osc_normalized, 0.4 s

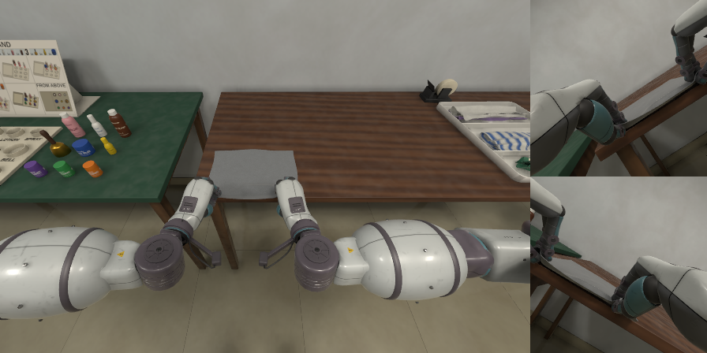R 599 -47 824, 66 9 -74, 74 7 67, 0, tips 21 46 154, 30 65 155, 5 64 155. L 600 157 824, 67 -6 -74, -74 8 -67, 0, tips 21 -45 153, 33 -60 154, 6 -58 153. Base. Head 0 49. Camera 233 0 1320, 66 0 -75, 0 -100 0

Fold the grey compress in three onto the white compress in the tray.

[0.135, -0.008, 0.242, -0.015, 0.014, 0.000, 1.00, 0.001, 0.025, -0.007, 0.004, -0.013, -0.006, 0.000, 0.000, 0.000, 0.130, 0.003, 0.245, 0.000, 0.016, 0.002, 1.00, -0.001, 0.013, 0.006, 0.001, -0.014, 0.004, 0.000, 0.000, 0.000, 0.000, 0.000, 0.000, 0.000, 0.000]
